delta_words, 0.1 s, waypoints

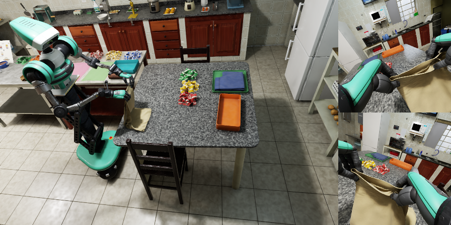R -487 1091 1417, 31 87 38, 95 -30 -10, 0, tips 13 40 124, 21 54 127, 4 57 125, -12 52 120, -28 51 110. L -472 1080 1546, 24 89 -38, -94 31 16, 0, tips 16 -37 125, 22 -51 126, 4 -49 125, -13 -46 122, -27 -49 110. Base. Camera 2109, -9 68 73, 99 13 0

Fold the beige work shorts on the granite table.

R up 1 tipaway 0 close 1t507536479i498474488m501490495r500499500l500500500 L left 1 away 1 tipaway 0t505459478i497524488m501511494l500500500 B501500500
